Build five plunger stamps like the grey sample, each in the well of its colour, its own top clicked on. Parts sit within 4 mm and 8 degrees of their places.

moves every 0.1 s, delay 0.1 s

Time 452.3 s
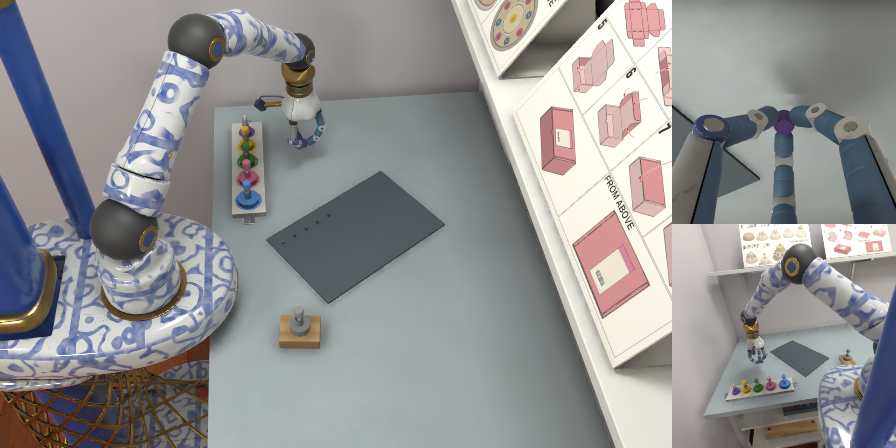C550 R478788561500600500541500591014t500486646i512507646m486508646e441682503

R456493529
R457494529e476504513
R458495528
R459496527
R465498523
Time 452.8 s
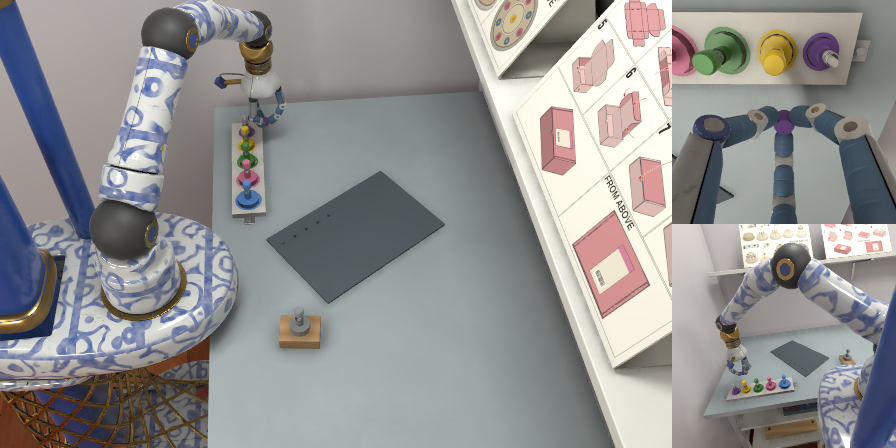C550 R454785576500600500541500591014t500486646i512507646m486508646e429683509

R473499518
R482502512
R490503507
R495502503
hold
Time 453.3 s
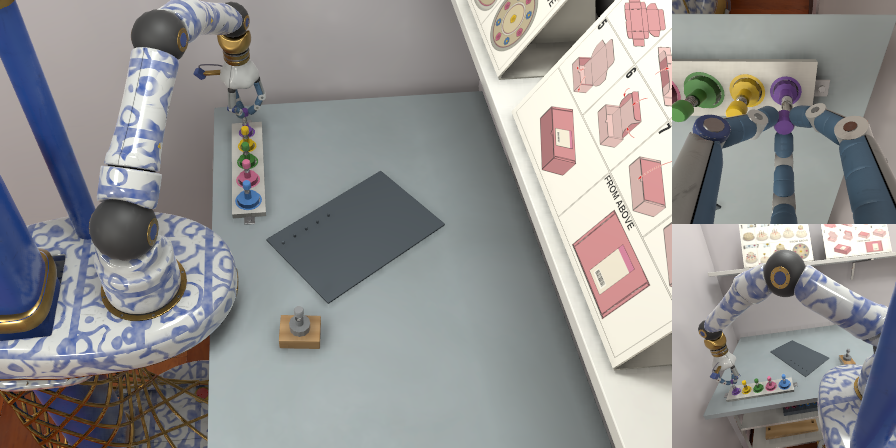C550 R443785583500600500541500591014t500486646i512507646m486508646e423687513

Rt500507497i489495495m512495494
hold
hold
R501501500
R501502500
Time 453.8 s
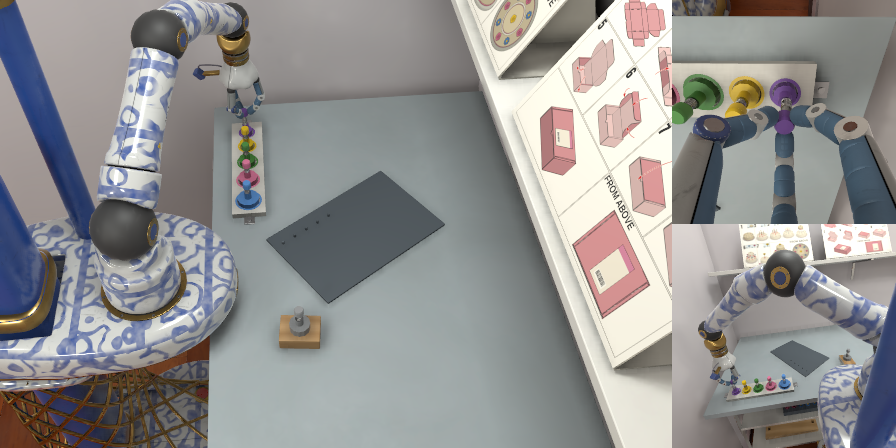C550 R443785583500600500541500591014t500486646i512507647m486509646e423687513

R500504500
R499505500
R500506500
R500506500
R500505500
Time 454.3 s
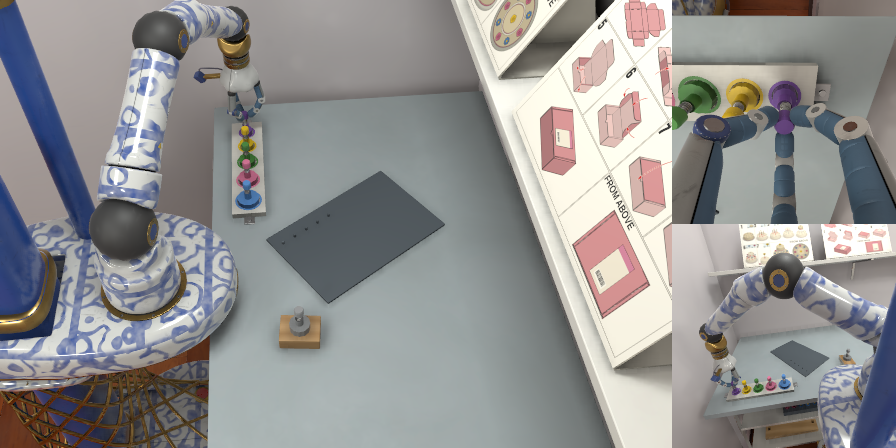C550 R443788583500600500541500591014t500486646i512507647m486509646e423688514

hold
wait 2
Rt500505498i492496496m508496496
R500499500t500501499i498499499m502499499
Rt500499500i501500500m499500500
Rt500499500i501501500m499501500
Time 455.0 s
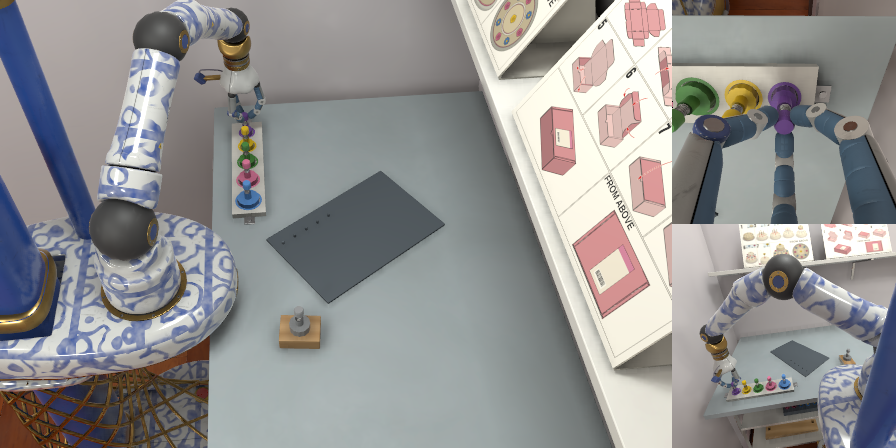C550 R443789583500600500541500591015t500485646i513508647m486509646e423688514

R500499499t500498500i502501500m499501500
R500498499t500498500i502501500m498501500
R500494500t500497500i503502500m497502500
R500490500t500497500i503502500m498501500
R500489500t500497500
